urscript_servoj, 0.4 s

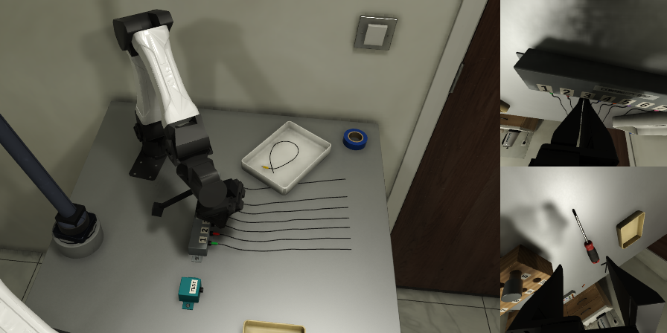R joints -20 -4 111 55 66 -7, 346 -338 118, 40 28 -87, 10 93 34, 75. L joints 48 0 128 34 115 52, 289 104 25, 50 8 -86, -14 99 1, 4. Camera 486 -525 948, -14 65 -74, 97 24 3
servoj([-0.3553, -0.0697, 1.9452, 0.9587, 1.1578, -0.1176]) # right
rq_move(0) # right
servoj([0.8416, 0.0034, 2.2354, 0.5941, 2.0100, 0.9151]) # left
rq_move(242) # left

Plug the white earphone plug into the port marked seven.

servoj([0.7967, 0.0093, 2.1877, 0.4831, 2.1230, 0.9055]) # left
rq_move(255) # left
